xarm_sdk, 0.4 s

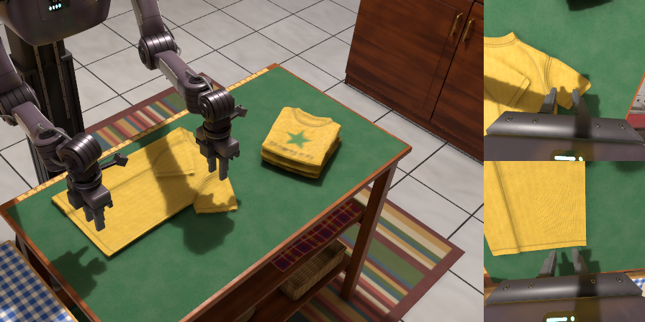R 512 -220 78, 5 0 -100, 100 0 5, 30. L 578 103 79, 5 0 -100, 100 0 5, 30. Base. Camera 1338 -623 1121, -49 53 -69, 69 72 6
right.set_servo_cartesian([512.0, -220.4, 77.5, 177.3, 0.2, 90.0])
right.set_gripper_position(233)
left.set_servo_cartesian([577.8, 103.3, 79.4, 177.1, -0.3, 90.1])
left.set_gripper_position(233)
base.move(0.0, 0.0, 0.0)

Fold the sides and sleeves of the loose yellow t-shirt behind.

right.set_servo_cartesian([537.8, -220.6, 52.6, 179.4, 0.1, 90.1])
left.set_servo_cartesian([615.9, 94.9, 53.6, 179.5, -0.4, 90.0])
base.move(0.0, -0.1, 0.0)
